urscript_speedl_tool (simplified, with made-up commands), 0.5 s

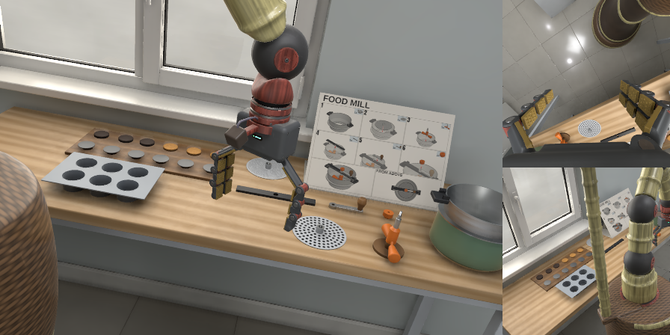R 60 421 635, 0 100 0, -82 0 58, 132. Base. Camera 668, 6 47 88, 99 -13 0

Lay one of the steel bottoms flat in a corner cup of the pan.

speedl(in_tool([0.000, 0.000, 0.000, 0.00, 0.00, 0.00]), a=5)
rq_move(0)
set_base([0.113, -0.129, 0.000])
